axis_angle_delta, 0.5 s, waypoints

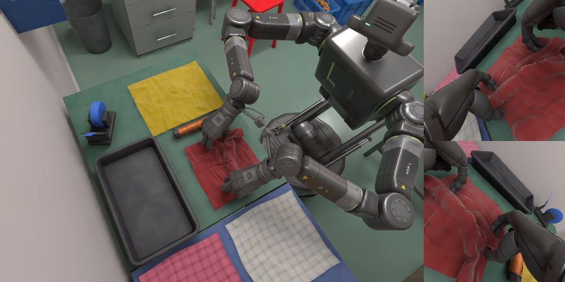R 632 -46 815, 0 1 -100, 99 14 0, 45, tips 15 8 124, 24 71 125, 6 66 124, -10 40 66, -21 39 60. L 642 126 815, 0 0 -100, -97 26 0, 50, tips 15 -9 125, 23 -69 124, 6 -79 125, -10 -40 65, -22 -39 58. Base. Camera 892 291 1644, -27 -37 -89, -87 48 7

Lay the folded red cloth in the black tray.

right position: 1.0 -0.3 -0.6; rotation: -0.60 0.75 -0.28 0.6; gripper: 0.0; thumb: 0.3 4.2 -0.9; index: -0.3 -2.4 -0.5; middle: -0.1 -1.9 -0.6; ring: 0.0 0.0 -0.5; little: 0.1 0.0 -0.5
left position: 1.2 0.0 -0.6; rotation: 0.76 0.65 0.07 0.3; gripper: 0.0; thumb: 0.3 -4.1 -0.9; index: -0.2 2.2 -0.4; middle: -0.1 2.4 -0.4; ring: 0.0 0.0 -0.6; little: 0.1 -0.1 -0.4
base: 0.0 0.0 0.0
